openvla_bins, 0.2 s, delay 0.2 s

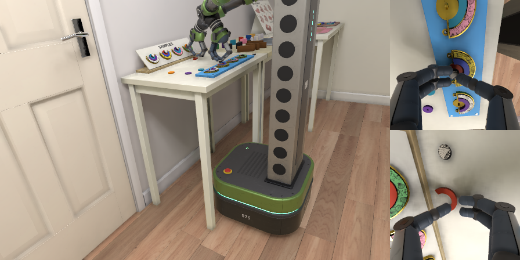R 8 -429 1502, -2 86 50, 85 29 -45, 12, tips 0 -15 129, 12 15 131, -12 14 131. L 124 -332 1240, 9 90 44, 70 25 -67, 6, tips 0 11 128, 12 -12 130, -12 -13 130. Base. Camera 1087, -9 -90 -44

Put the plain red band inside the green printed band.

129 131 130 128 128 128 25 128 128 128 128 128 128 128 128 128 128 130 128 128 128 128 0 128 128 128 128 128 128 128 128 128 128 128 128
